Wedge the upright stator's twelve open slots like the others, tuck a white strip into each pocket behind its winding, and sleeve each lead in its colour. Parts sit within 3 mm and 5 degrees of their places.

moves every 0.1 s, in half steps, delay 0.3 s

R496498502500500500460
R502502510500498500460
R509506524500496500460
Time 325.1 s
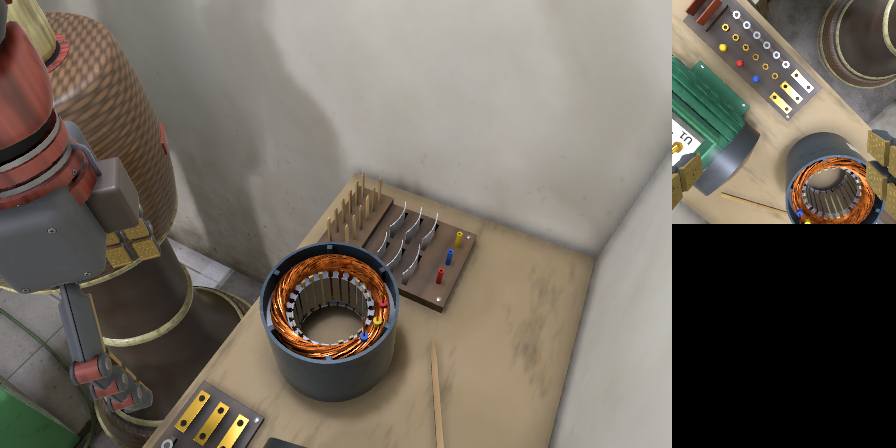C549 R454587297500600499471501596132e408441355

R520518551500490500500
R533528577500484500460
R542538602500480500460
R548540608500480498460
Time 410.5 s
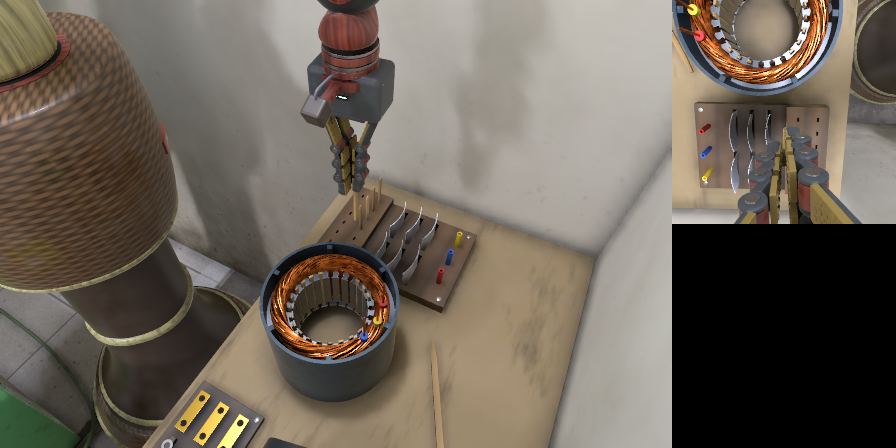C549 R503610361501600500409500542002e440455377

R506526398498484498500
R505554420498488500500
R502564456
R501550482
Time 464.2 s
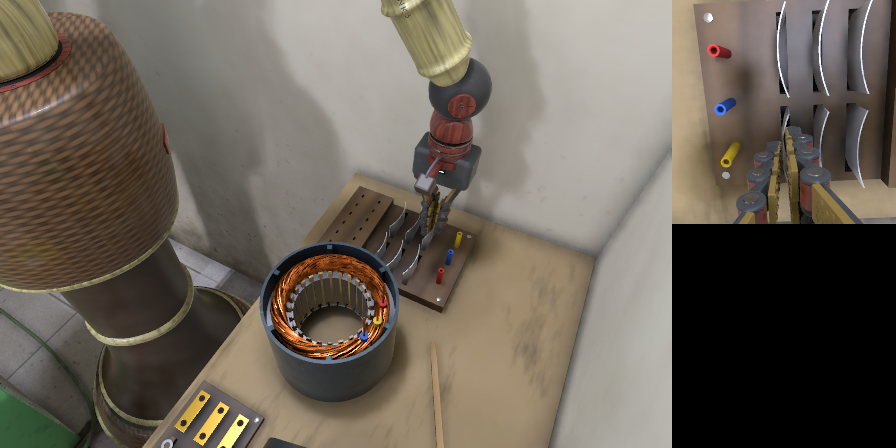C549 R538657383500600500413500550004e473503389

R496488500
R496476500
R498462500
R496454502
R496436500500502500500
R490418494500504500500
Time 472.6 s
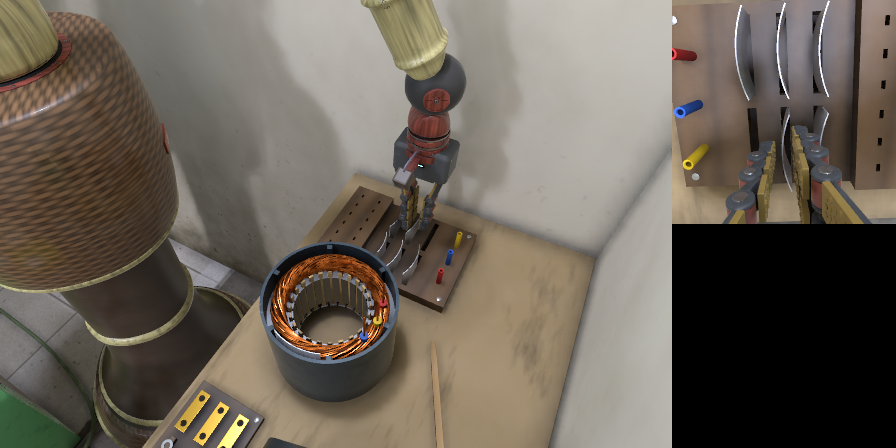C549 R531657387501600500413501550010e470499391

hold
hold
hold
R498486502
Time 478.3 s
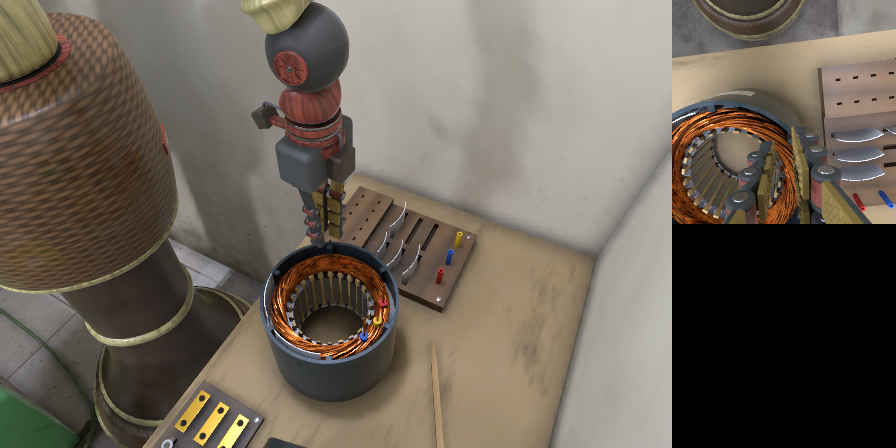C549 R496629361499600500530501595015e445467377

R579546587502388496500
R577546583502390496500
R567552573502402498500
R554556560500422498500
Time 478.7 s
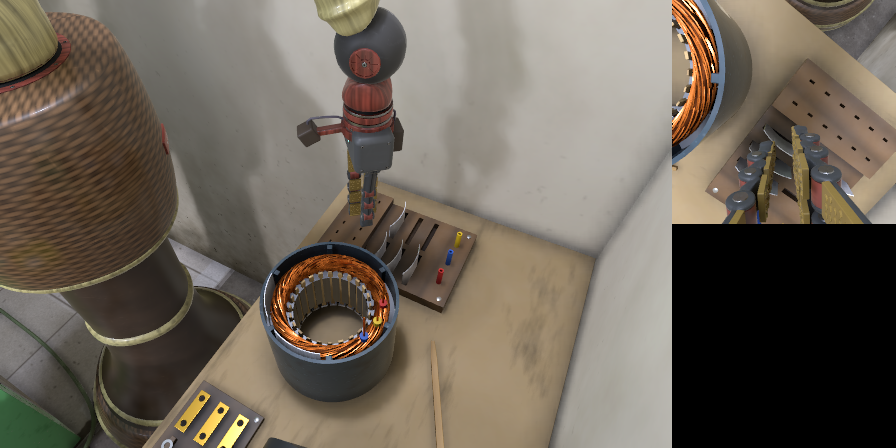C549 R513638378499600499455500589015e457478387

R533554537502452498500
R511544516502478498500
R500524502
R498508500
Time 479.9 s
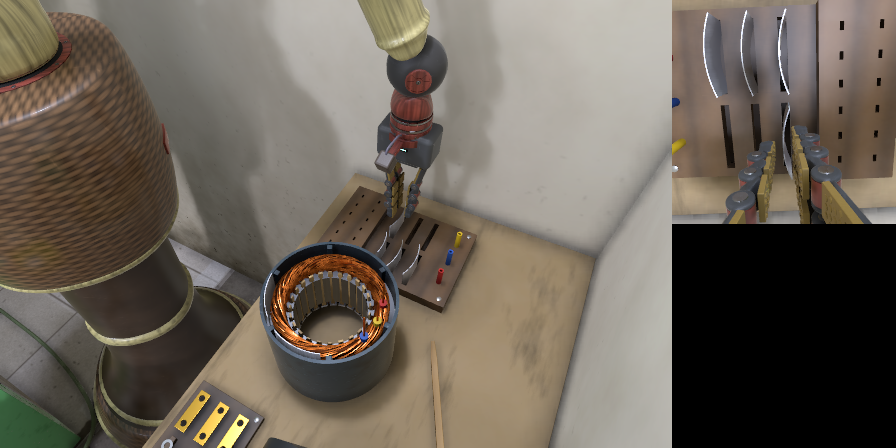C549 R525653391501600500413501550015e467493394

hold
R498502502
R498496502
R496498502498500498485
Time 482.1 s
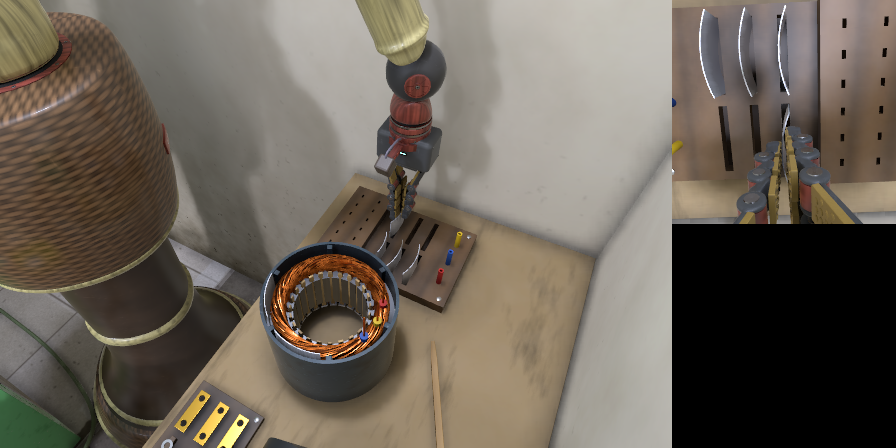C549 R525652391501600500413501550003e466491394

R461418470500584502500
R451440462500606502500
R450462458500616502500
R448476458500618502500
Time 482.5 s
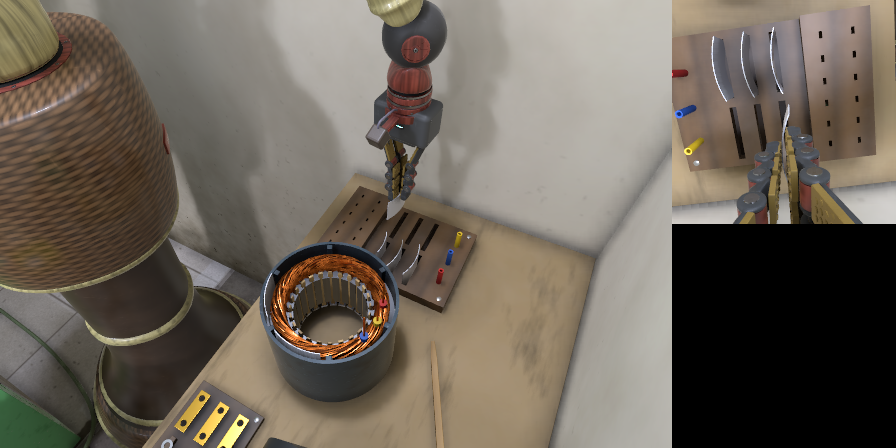C549 R522637388502600499427502569003e458477392

R450476458500618502500
R450474458500618500500
R450474458500618500500
R448476458500618500500
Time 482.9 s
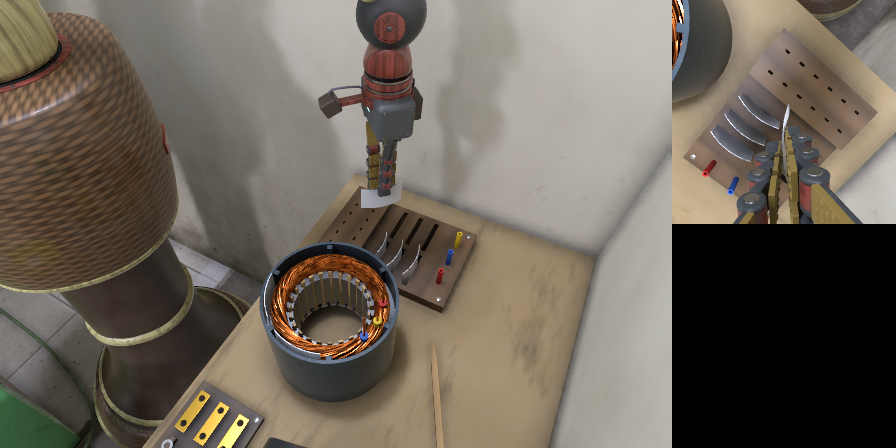C549 R511629379500600499508501600003e452470387

R447476460500618502500
R447476460500618502500
R449474460500618500500
R449474460500616500500
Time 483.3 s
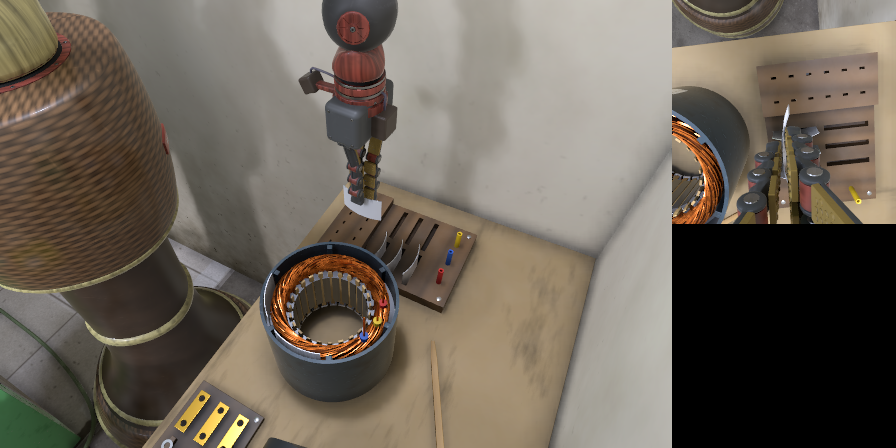C549 R502624371501600500572500570003e445464382

R450474458500616500500
R450476458500618502500
R449478460500618502500
R451492462498610502500
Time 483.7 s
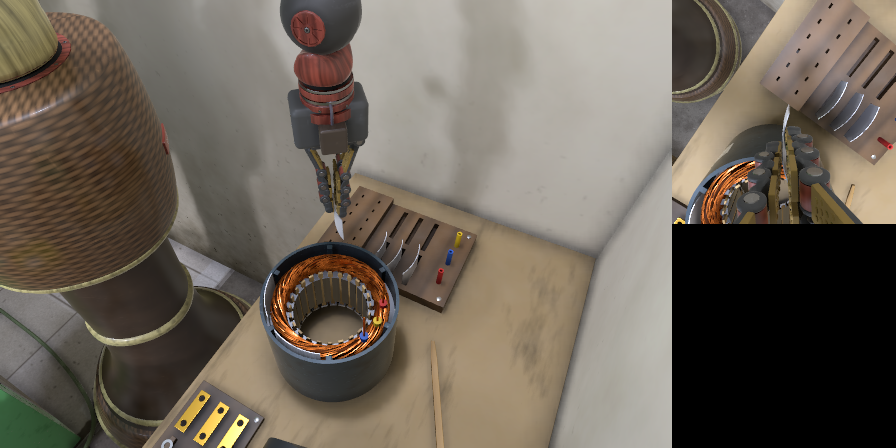C549 R493620363501600500600499496003e437459378

R459508466498598500500
R471528479498564500500
R486534491498530500500
R494526500
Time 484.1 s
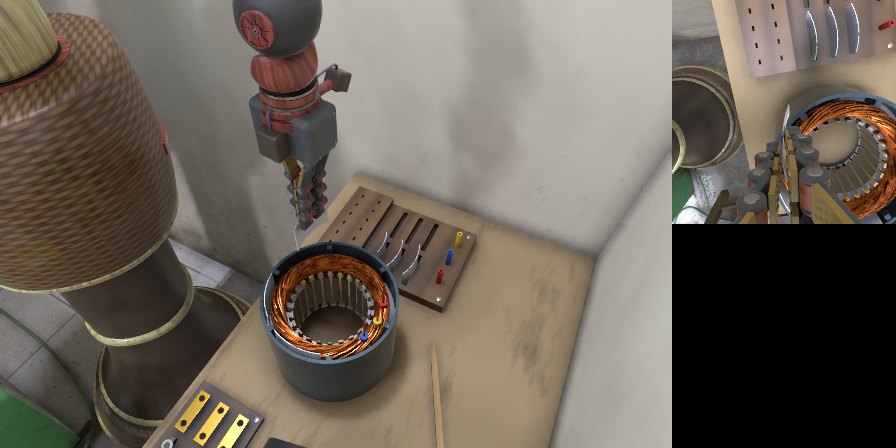C549 R483617355501600500568500426003e432456374

hold
hold
hold
hold
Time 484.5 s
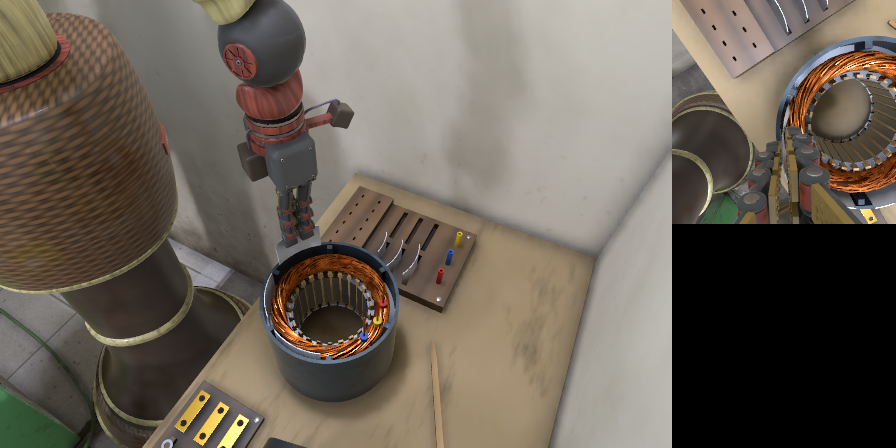C549 R481623353500600499551499414003e435459372

R498510500
R500524500502500500500
R498538500
R500538498
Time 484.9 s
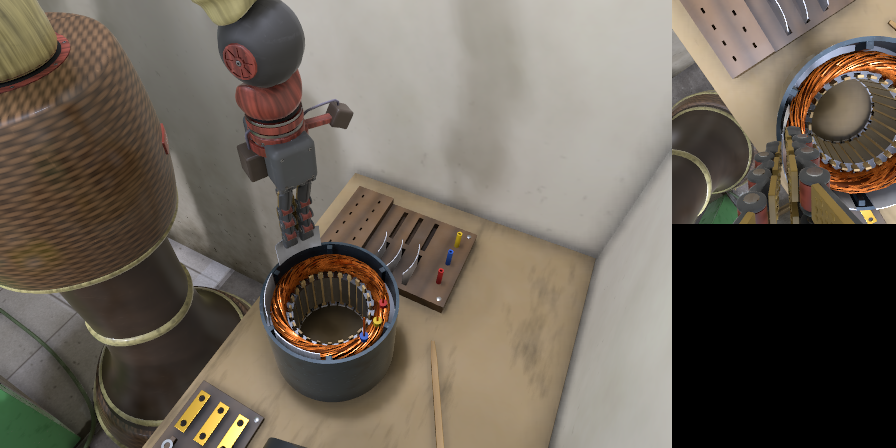C549 R481623353501600499551499414003e435460372

R498530500
R498518502500500498510
R496508502500500500506
hold
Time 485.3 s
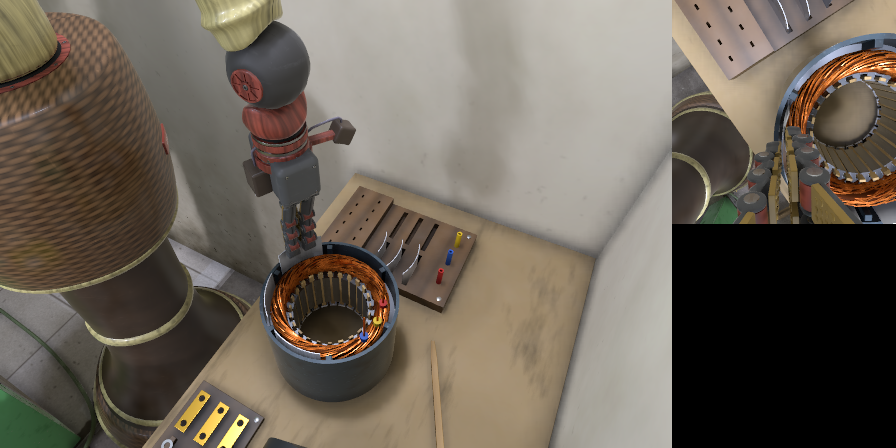C549 R481631352500600500551500414003e439465370

hold
hold
hold
hold
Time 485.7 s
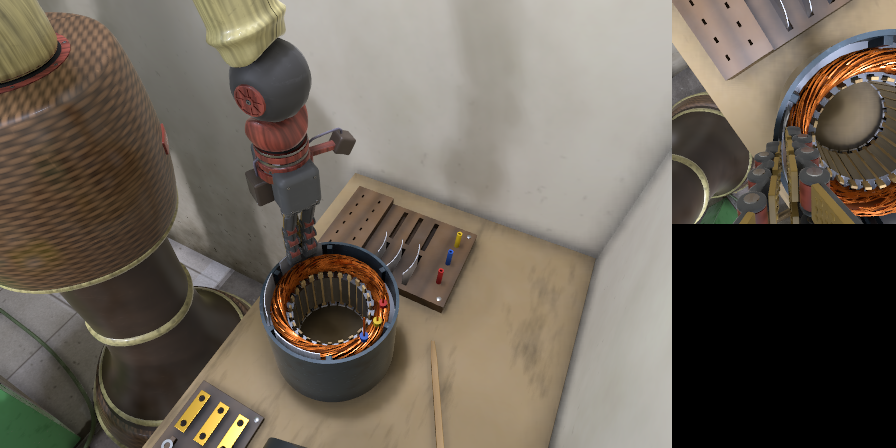C549 R481632352500600500551500414010e440466369

hold
R498486502
R498470502
R504446502
R516434507500496500500
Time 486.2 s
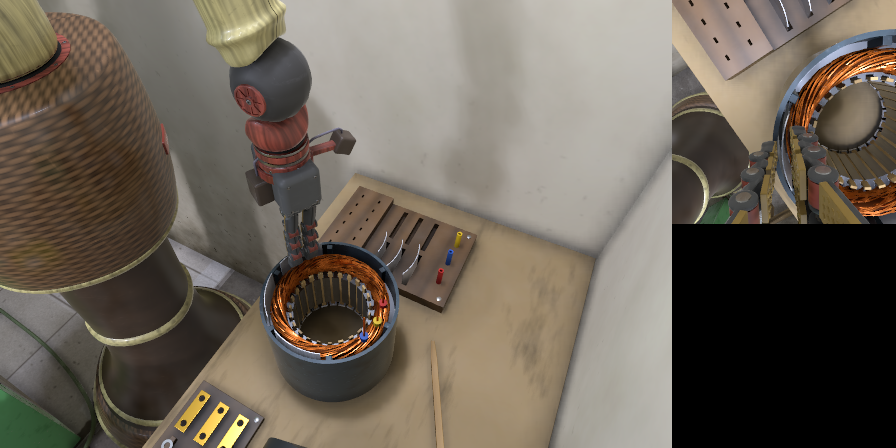C549 R481632352500600500551500414012e440466369

R550448514500486500500
R581478521500476500500
R601516524500472500500
R605538524500472498500
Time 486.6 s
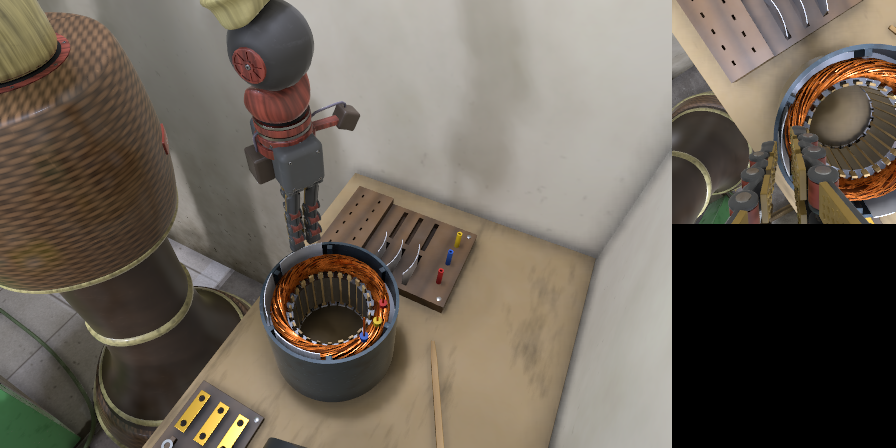C549 R488620354501600500556500417012e436459373

R601550524500472498500
R599552524500472498500
R593558524500474498500
R585570521500476498500
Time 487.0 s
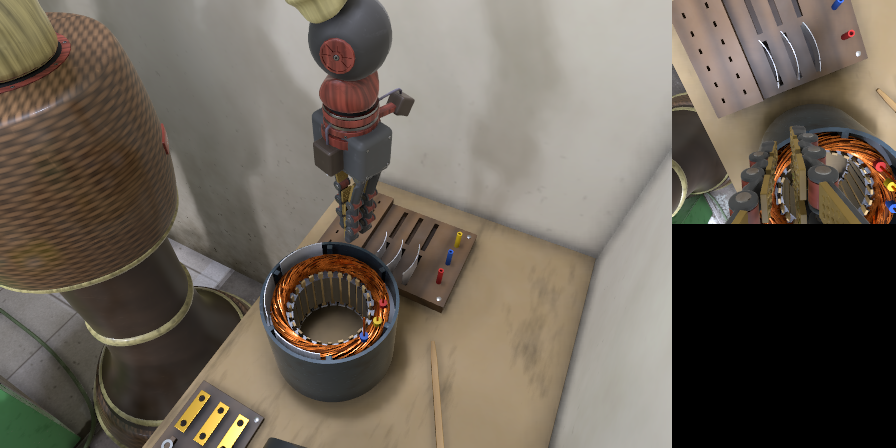C549 R509628359500600500571500429012e449469375

R565582517500480496500
R544590512500486496500
R520574507
R506550502
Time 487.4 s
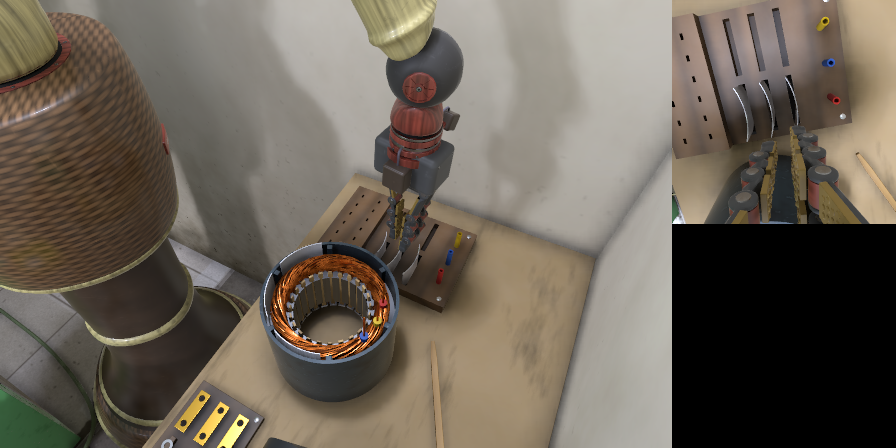C549 R525643362500600500581500441012e462485377

R498520500
R496506500
hold
hold
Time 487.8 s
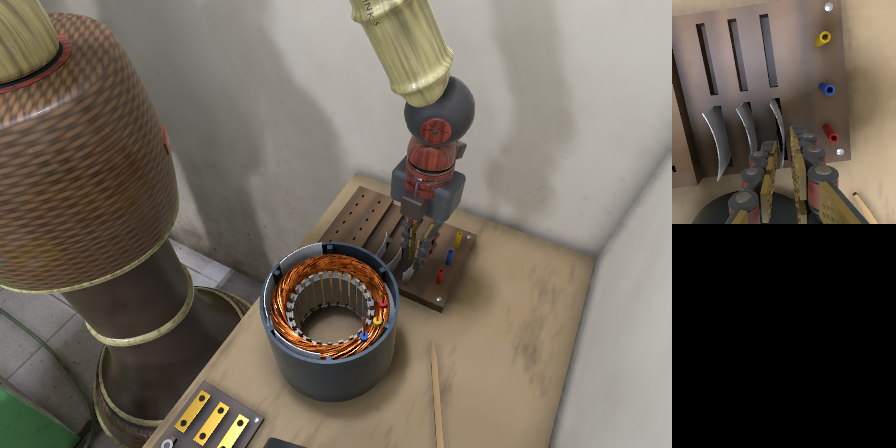C549 R527652363500600500582500443012e467495377

R496506500
R496516500498498500500
R494522500
R496518500
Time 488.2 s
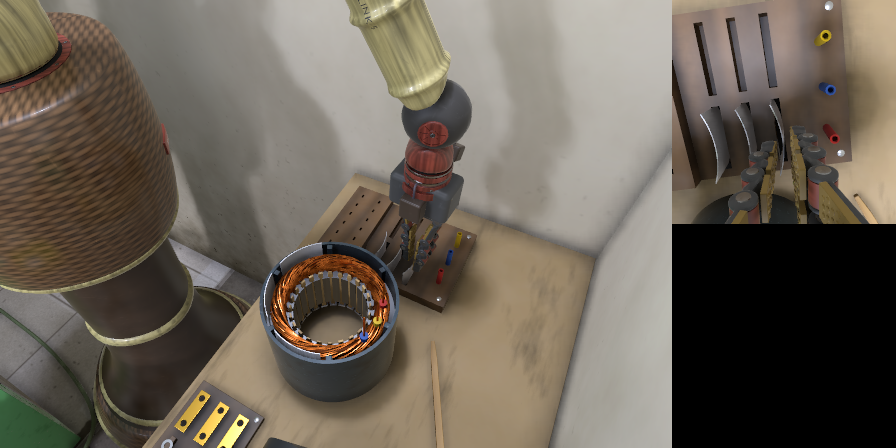C549 R527653363501600500582499442012e467495377

R496510500
hold
hold
R498496502500500498488
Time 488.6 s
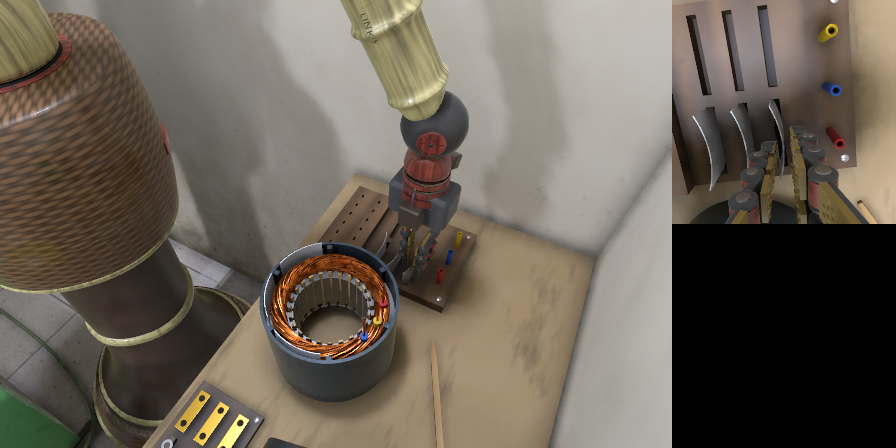C549 R527657363501600499582499443012e468499377

hold
hold
hold
hold
hold
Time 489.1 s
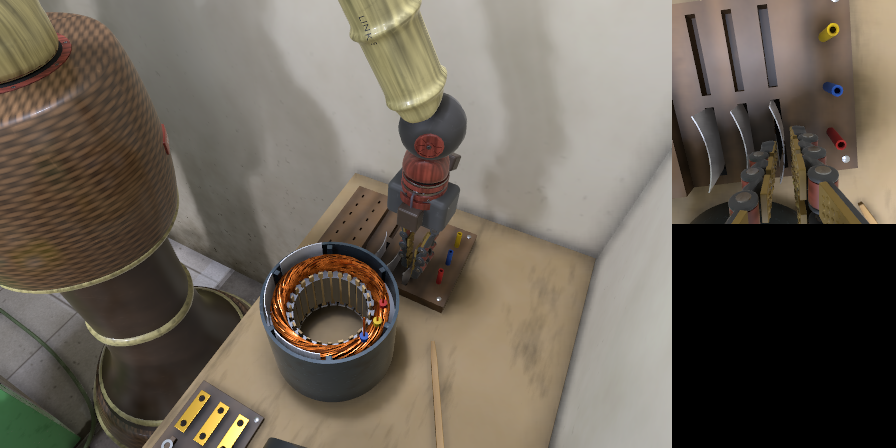C549 R527657363501600499582498443010e468498377

hold
hold
hold
hold
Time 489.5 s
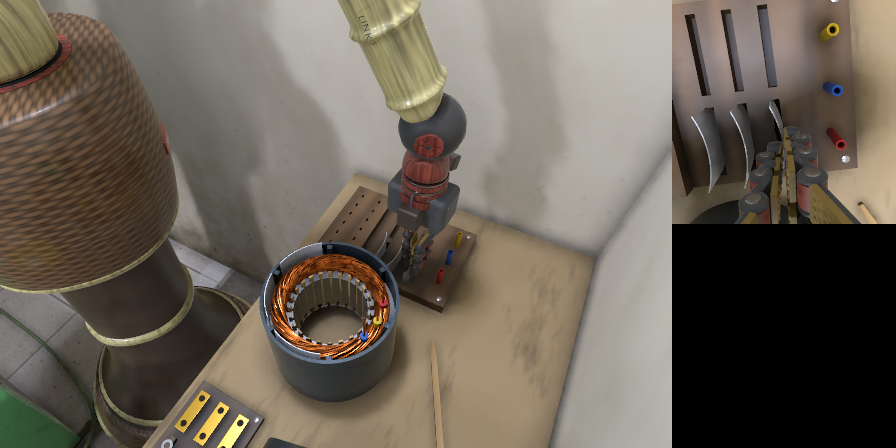C549 R527657363501600499582498443001e468499377

R498486500
R498476500
R498464502
R496454502
R496432500500502500500
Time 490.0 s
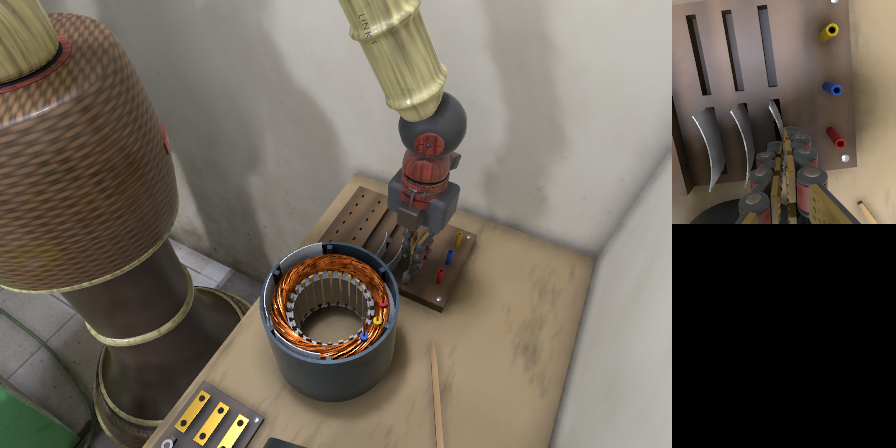C549 R527654363501600499582498443001e467497377

R492410494
R489390484500506502500
R479382469500510502500
R470384451502516502500
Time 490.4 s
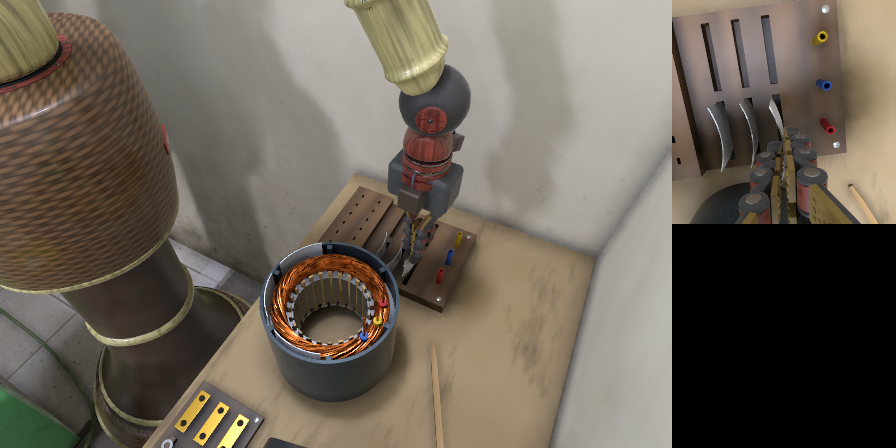C549 R527640362502600499582498442001e463487377

R461396432502520502500
R455412414502526502500
R450428402500528502500
R444442396500532502500
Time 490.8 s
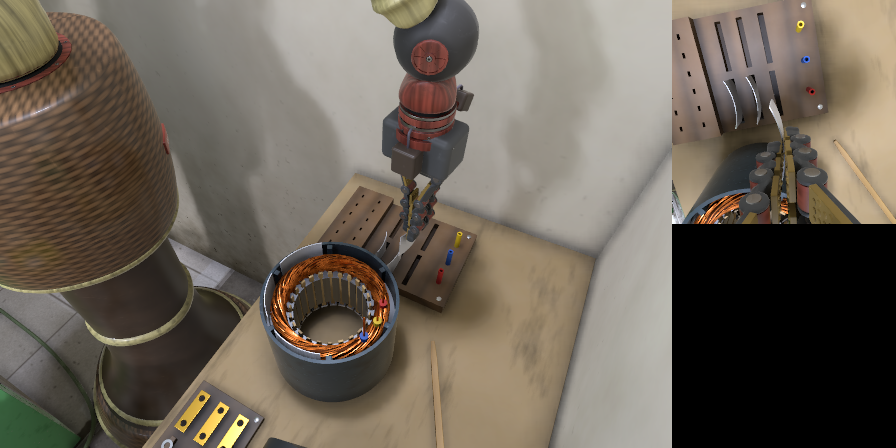C549 R522621353502600499576498435001e453471374

R442454392500532502500
R440472390500534502500
R442494392500534502500
R453538412498528502500
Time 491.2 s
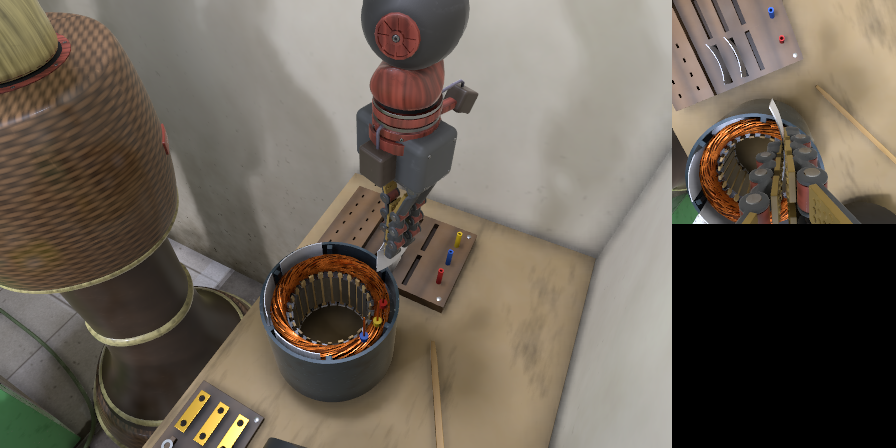C549 R512608333501600500560499420001e443463365

R466574439498518502500
R481582471498510500500
R492558490
R496528500
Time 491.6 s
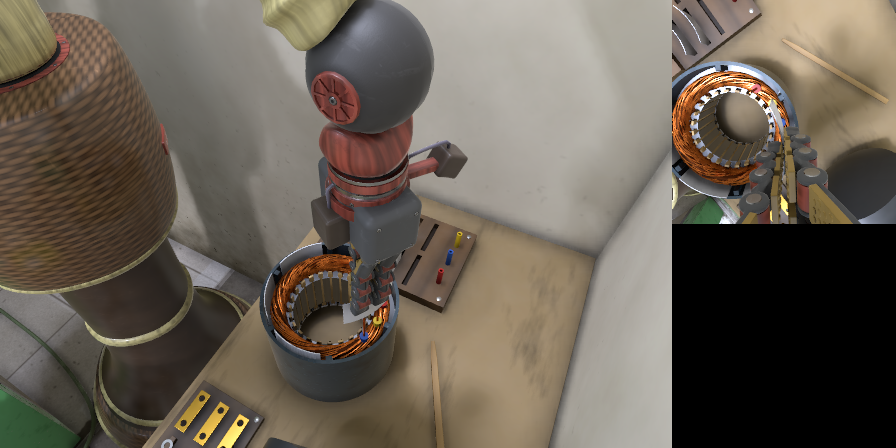C549 R503614315500600501544501410001e441467354

hold
hold
hold
hold
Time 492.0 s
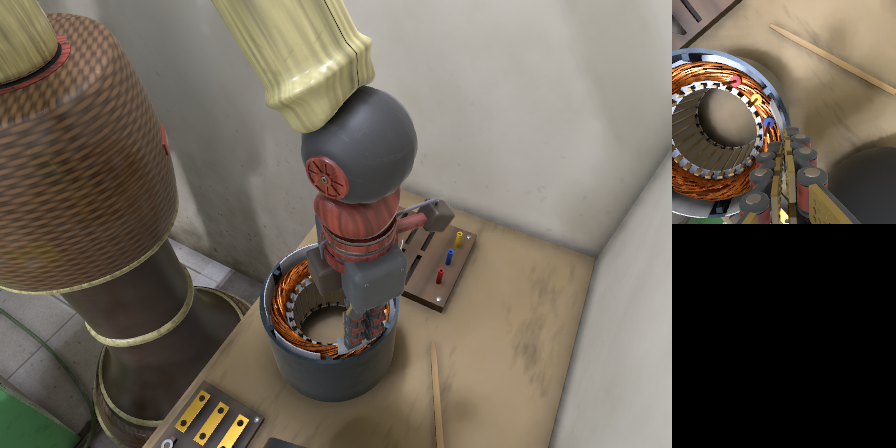C549 R502622313501600500543499410001e443472352

R496512500
R496524500
R494538500
R496540498500498500500
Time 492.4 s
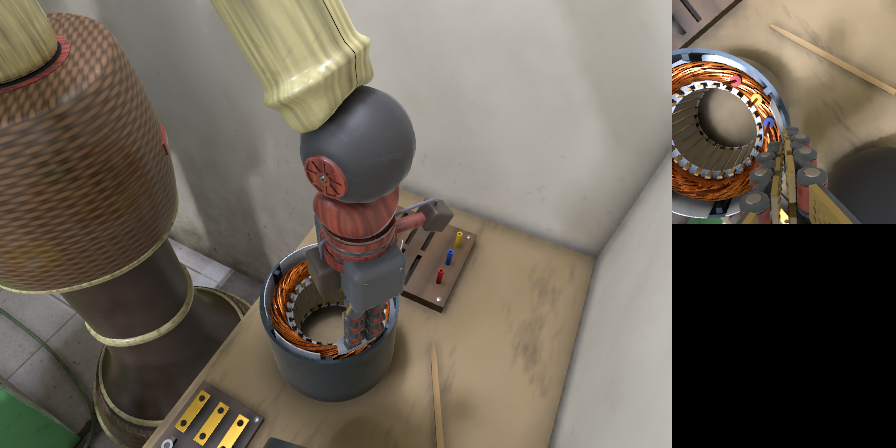C549 R502623313501600500543499410001e443472352

R494534500
R498518502498500500510
R498506502498500500504
hold
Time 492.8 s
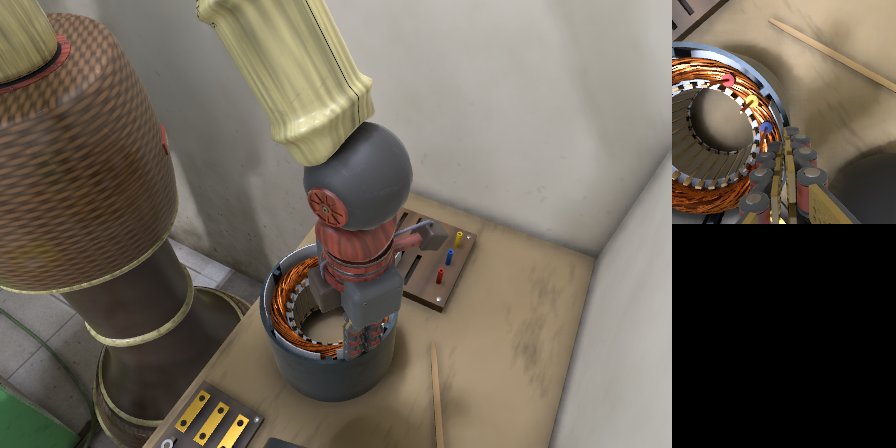C549 R502631313500600500544500410001e446478349

hold
hold
hold
hold
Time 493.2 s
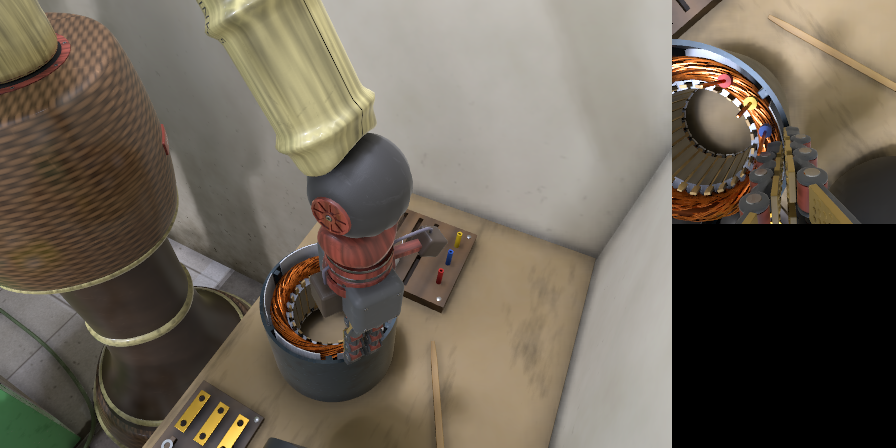C549 R502632313500600499544500410006e446479350

R496486502
R496468502
R498438502
R496410502
R498390506
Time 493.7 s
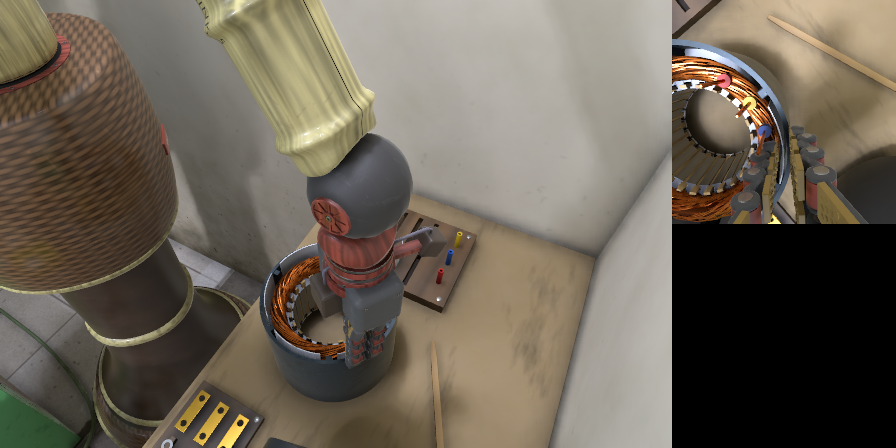C549 R502630313500600499544499410010e446477350

R500386512502498500500
R509406538502488500500
R520438565500478500503
R527492587500470502500
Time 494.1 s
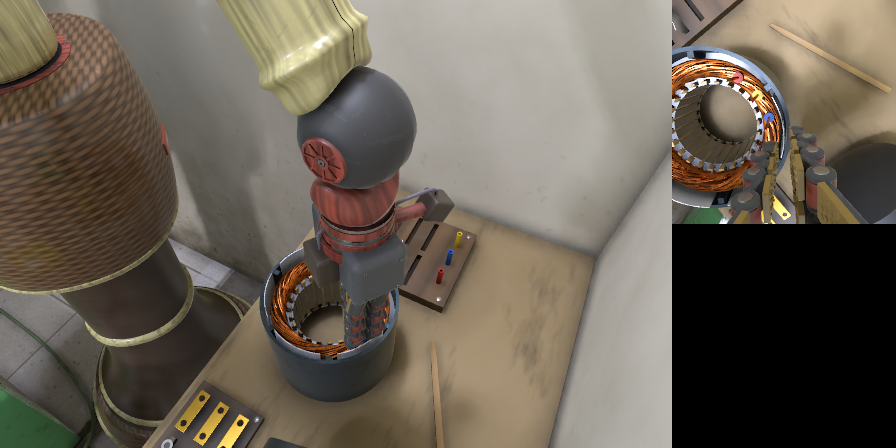C549 R502610314500600499544499410010e439464355

R530538593500468502500
R528568593502468500500
R529574591502468500500
R529572589502470498500
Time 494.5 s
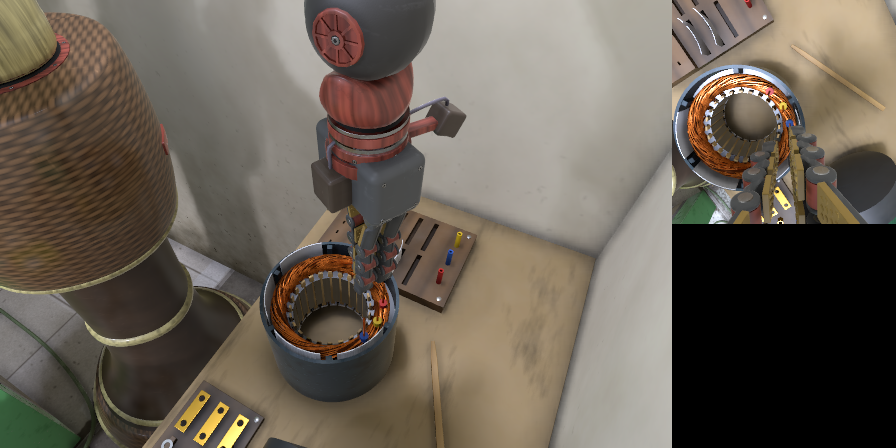C549 R507606329500600499559499419013e440461364

R527574589500470498500
R529572589500470498500
R529572589500468498500
R529574589502468498500
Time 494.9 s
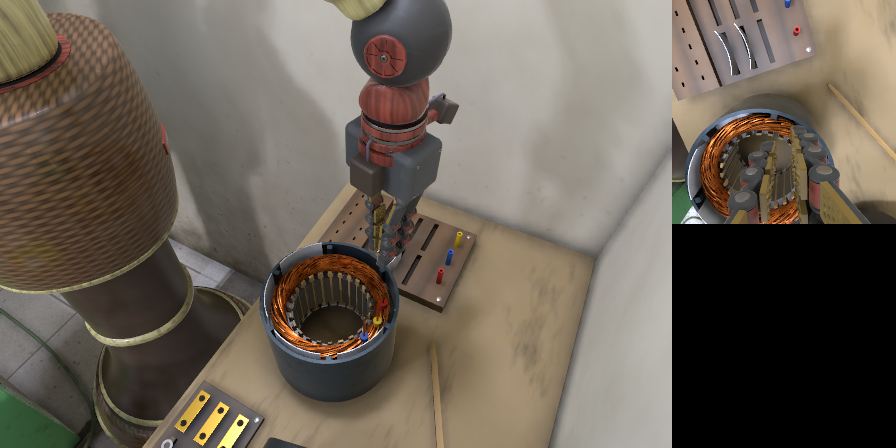C549 R513619344500600499573500432013e450469370

R527576585502470498500
R521584567500478498500
R514588545500486498500
R505574522
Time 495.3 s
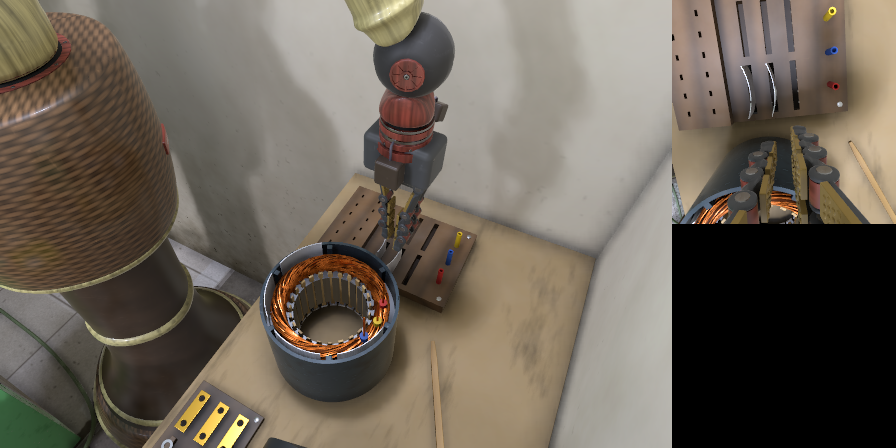C549 R520636364500600499588500452013e459480378

R500548506
R498522500
R496506500500500498500
hold
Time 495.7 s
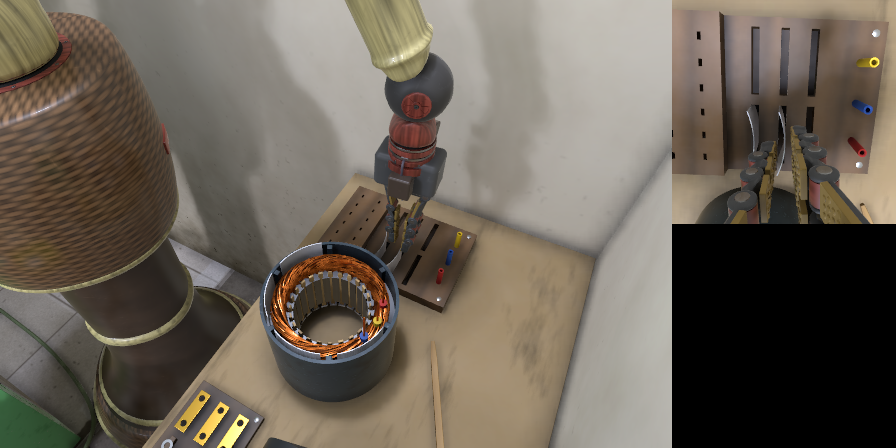C549 R522651370500600499590500457013e465491381

Re506526502
hold
R498498500
hold
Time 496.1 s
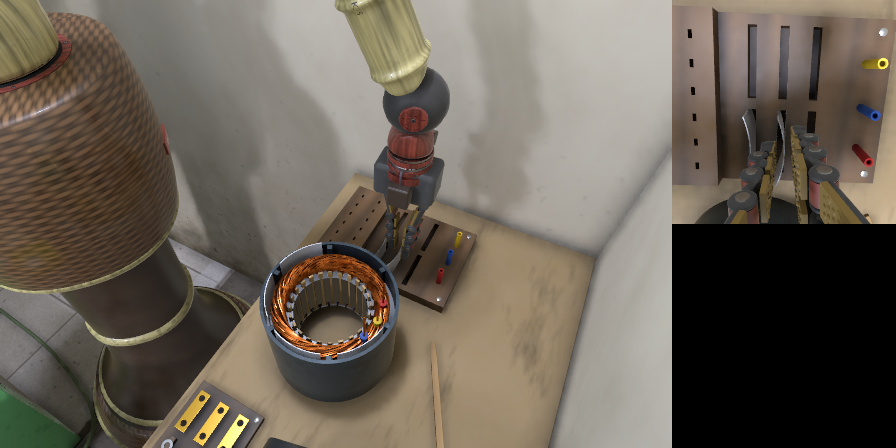C549 R522652370501600499591499458013e465492381

R496504500
R498510500
R498518500502498500500
R498518502
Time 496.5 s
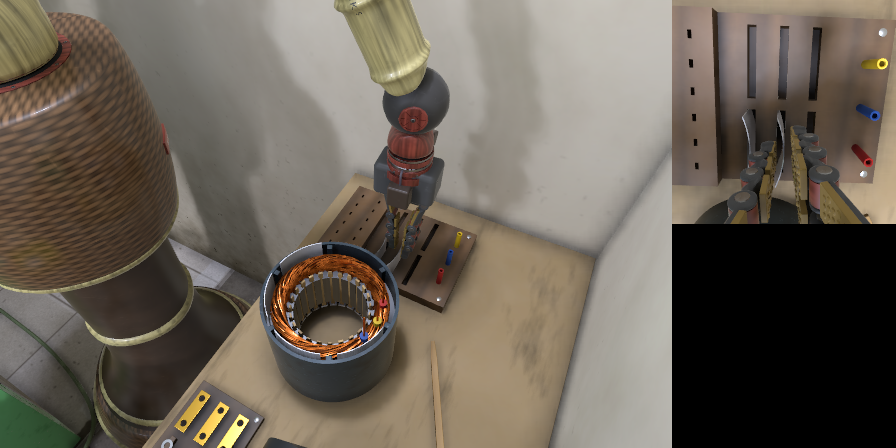C549 R522653370501600499590499457013e465493381

R496516502
hold
hold
R498496500
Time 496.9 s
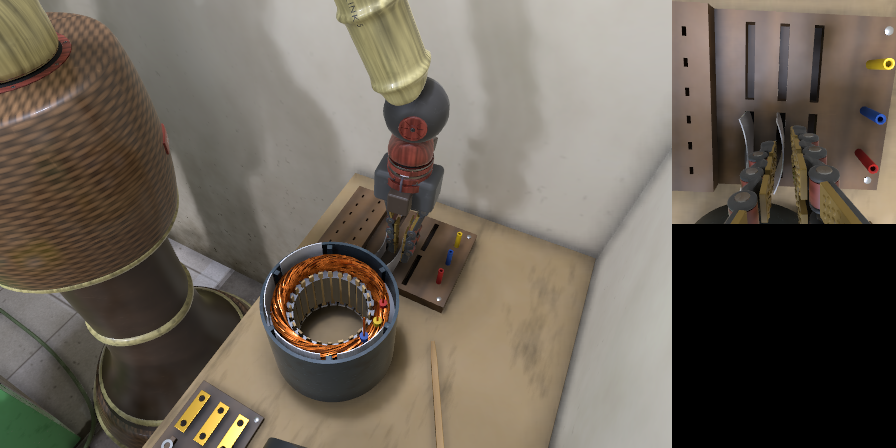C549 R522656370500600500591500458013e467496380

R498496500500500500487
hold
hold
hold
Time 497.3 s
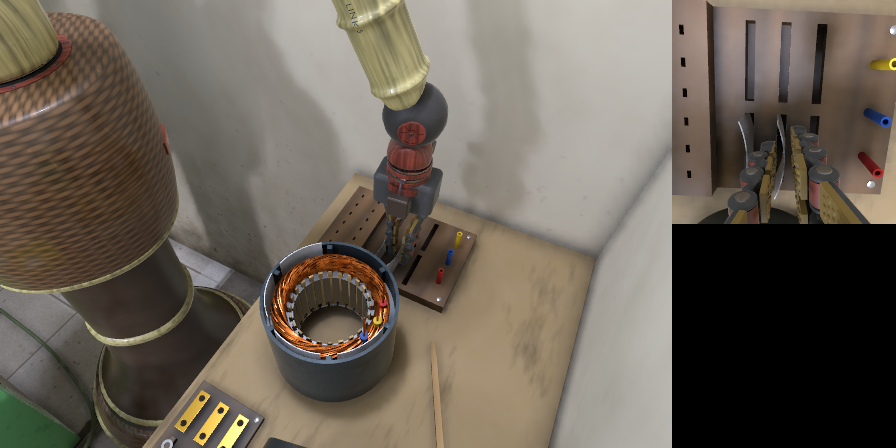C549 R522657370500600500591500458013e467496380

hold
hold
hold
hold
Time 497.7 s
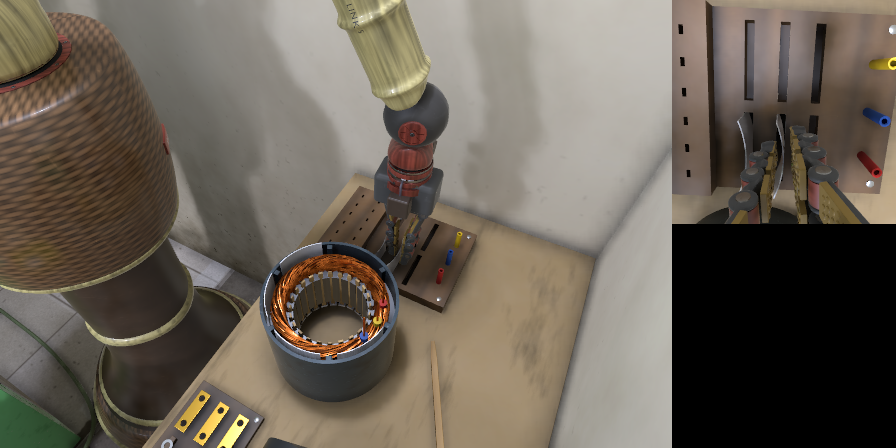C549 R522657370500600500591500458007e467496380

hold
hold
hold
hold
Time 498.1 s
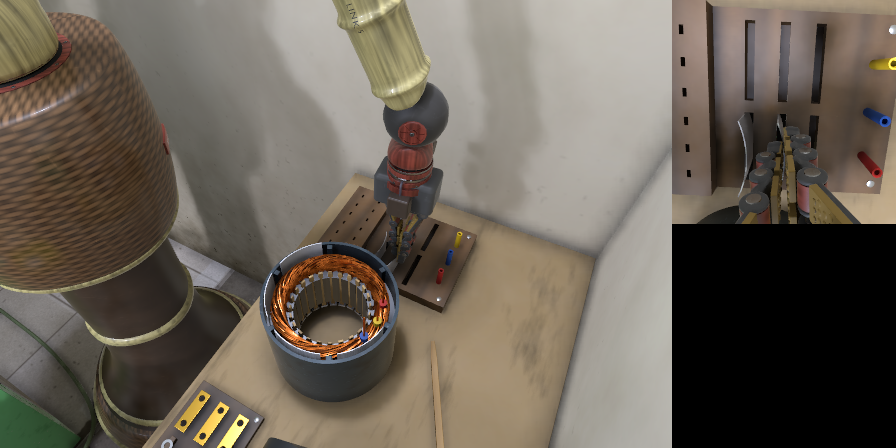C549 R522657370500600500591500458001e467496380

R498488502
R498476502
R498464502
R496454500
R494436498
R494418492500496500500
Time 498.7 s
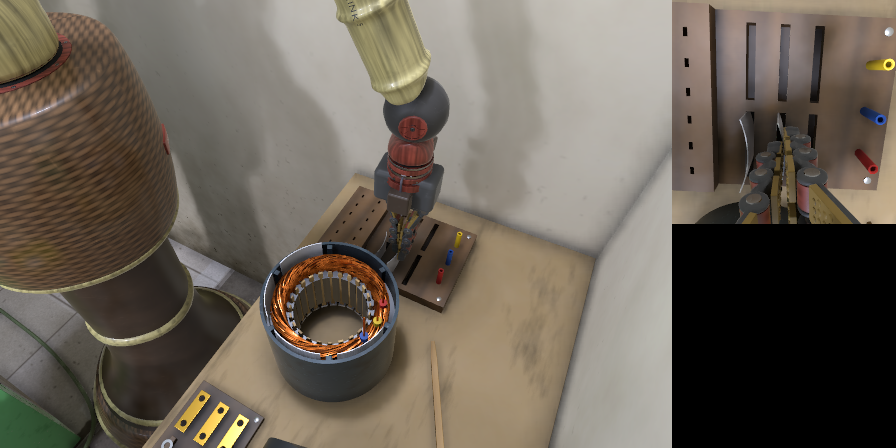C549 R522653370501600500591500458001e466493381

R493400476500488500500
R488392457500480500500
R480396435500472502500
R477410419498464502500
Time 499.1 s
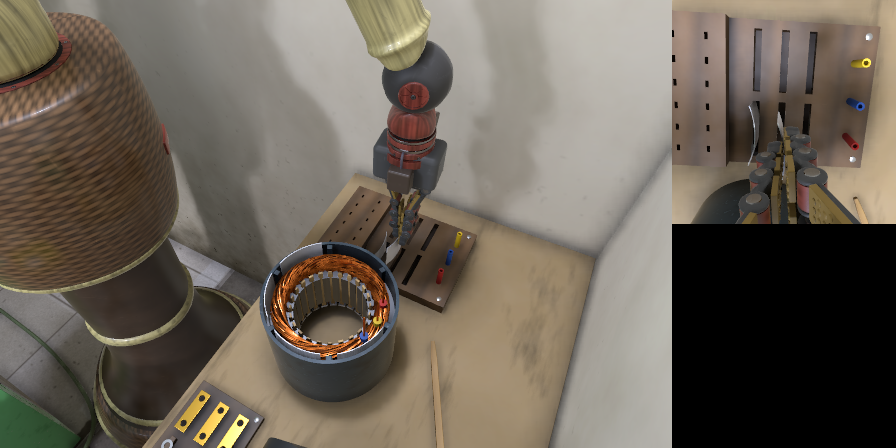C549 R521636367501600500593499463001e460482380

R476424405498458502500
R476438399498456500500
R474472403500458500500
R477508415498462500500
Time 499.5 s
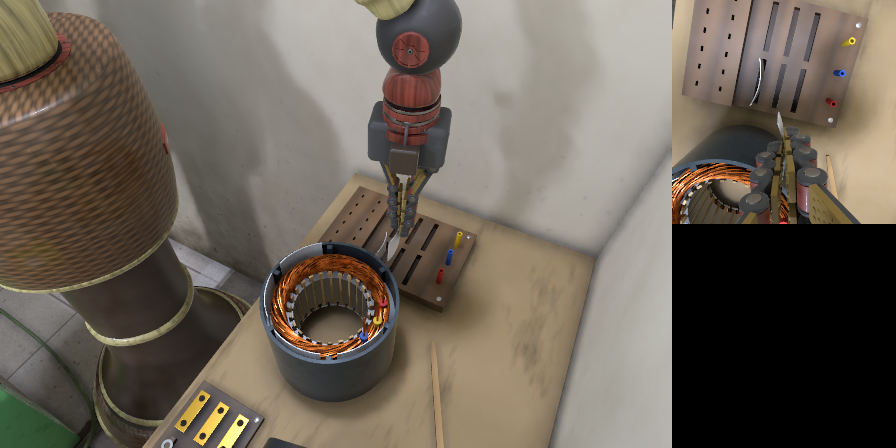C549 R518620353501600499599498483001e450469374

R484534447498476502500
R495536478
R496524500498498500500
hold
